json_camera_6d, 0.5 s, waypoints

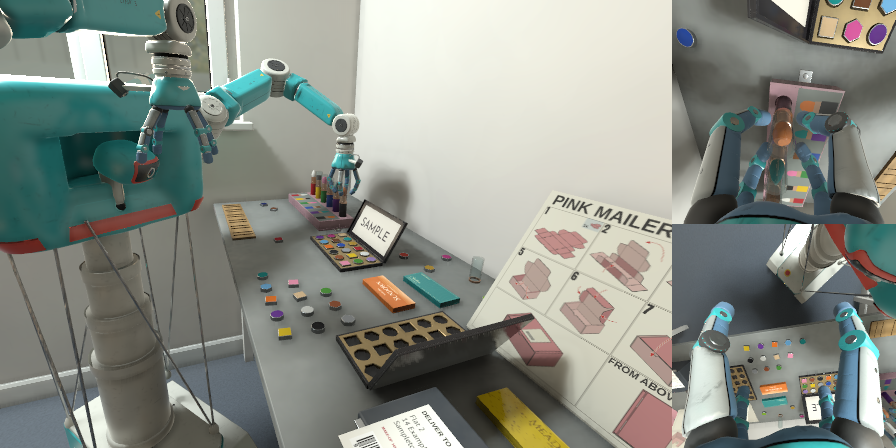R -282 -130 631, -4 94 33, 53 -26 81, 126, tips 0 -73 123, 72 0 123, 0 72 123, -72 0 123. L 25 -114 1173, -3 94 34, -27 32 -91, 41, tips 0 27 123, 28 0 123, 0 -28 123, -27 0 123. Base. Camera 402, 4 -94 -33
{"right": {"position": [-0.282, -0.130, 0.631], "rotation": [-0.848, -0.206, 0.489, 0.529, -0.259, 0.808], "gripper": 0.126, "thumb": [0.000, -0.073, 0.123], "index": [0.072, 0.000, 0.123], "middle": [0.000, 0.072, 0.123], "ring": [-0.072, 0.000, 0.123]}, "left": {"position": [0.025, -0.114, 1.173], "rotation": [0.961, 0.125, -0.245, -0.273, 0.323, -0.906], "gripper": 0.041, "thumb": [0.000, 0.027, 0.123], "index": [0.028, 0.000, 0.123], "middle": [0.000, -0.028, 0.123], "ring": [-0.027, 0.000, 0.123]}, "base": [0.000, 0.000, 0.000]}

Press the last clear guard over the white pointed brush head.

{"right": {"position": [-0.282, -0.130, 0.631], "rotation": [-0.848, -0.206, 0.489, 0.529, -0.260, 0.808], "gripper": 0.126, "thumb": [0.000, -0.073, 0.123], "index": [0.072, 0.000, 0.123], "middle": [0.000, 0.072, 0.123], "ring": [-0.072, 0.000, 0.123]}, "left": {"position": [0.029, -0.204, 1.142], "rotation": [0.961, 0.124, -0.246, -0.273, 0.323, -0.906], "gripper": 0.042, "thumb": [0.000, 0.027, 0.123], "index": [0.028, 0.000, 0.123], "middle": [0.000, -0.028, 0.123], "ring": [-0.027, 0.000, 0.123]}, "base": [0.000, 0.000, 0.000]}
